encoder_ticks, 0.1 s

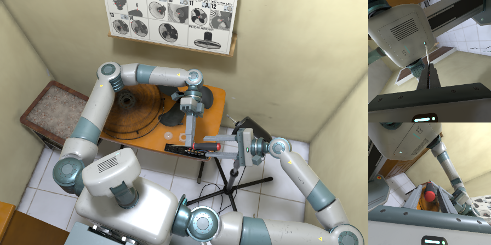R joints 97 81 -89 135 -24 51 -111, 352 -167 1099, -17 93 -34, 66 36 67, 51. L joints 87 12 -86 93 -17 86 -16, 346 -94 1075, -94 -26 -24, 31 -27 -91, 4. Torso joints 627. Base. Camera -102 -276 2259, 40 18 -90, 35 -94 -3
3156,2969,1033,3584,1779,2631,782,51,3034,2190,1071,3104,1851,3021,1872,4,627,0,0,2048

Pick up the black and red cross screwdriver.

3175,2929,993,3626,1748,2547,807,51,3037,2190,1071,3105,1854,3020,1871,0,625,0,0,2048
